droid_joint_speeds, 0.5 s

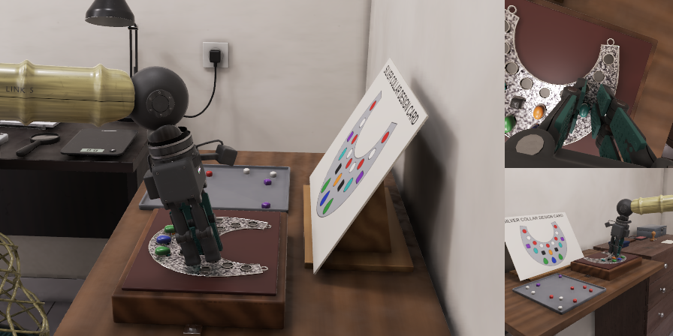R joints 122 55 56 89 -77 -70 19, 850 -434 921, 25 4 -97, 17 -99 0, 19. Torso joints 484. Base. Camera 1123 -1292 1380, -21 91 -35, 97 23 1

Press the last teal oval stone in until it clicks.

[0.02, -0.02, 0.00, -0.03, 0.02, -0.02, -0.01, 0.83, 0.000, 0.000, 0.000, 0.000]
